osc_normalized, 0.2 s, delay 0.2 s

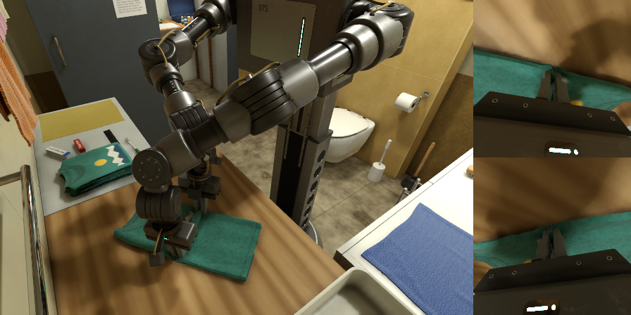R 502 55 902, 10 5 -99, -47 89 0, 8. L 629 122 902, -9 -4 -99, 47 -88 -1, 8. Base. Camera 799 502 1513, -56 -56 -62, -71 70 0

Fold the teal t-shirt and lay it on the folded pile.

[-0.001, -0.004, 0.023, 0.000, 0.000, 0.000, 0.88, 0.001, -0.002, 0.023, 0.000, 0.000, 0.000, 0.88, 0.000, 0.000, 0.000]
